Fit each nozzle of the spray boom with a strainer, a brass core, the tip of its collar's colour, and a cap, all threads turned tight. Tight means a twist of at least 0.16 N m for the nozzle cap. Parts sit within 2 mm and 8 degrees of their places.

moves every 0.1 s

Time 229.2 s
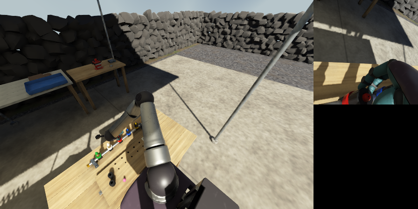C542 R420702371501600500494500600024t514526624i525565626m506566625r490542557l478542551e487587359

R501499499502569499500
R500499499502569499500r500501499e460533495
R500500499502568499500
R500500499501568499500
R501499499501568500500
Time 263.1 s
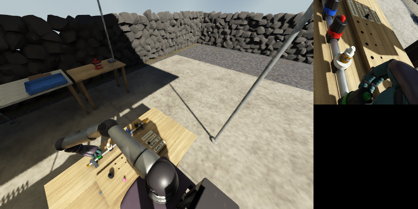C542 R388702336502600501600498497024t515526624i524567625m506566625r490543556l478541551e440617334

R501499501501568501500
R501499501501568501500
R501499501501568500500
R501499501501569500500
R502499500501563500500
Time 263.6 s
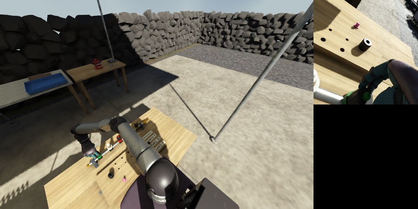C542 R387702336502600501551500414025t515526624i524567625m506566625r490543556l478541551e451622345

R502499500501552501500
R502499500500536501500
R502499500500520501500
hold
hold
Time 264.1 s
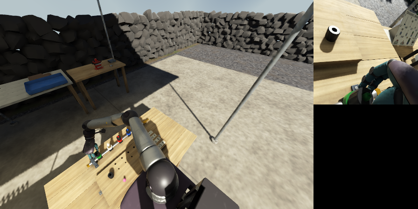C542 R387702336502600500503500400025t514526624i524566625m506566625r490543556l478541551e464620354

hold
hold
R501498499501495500500t503515496i499492498m500493497
R501498499501489500500t500499500i500499500m500499500
R501498499500476500500t500498500i500502500m500502500
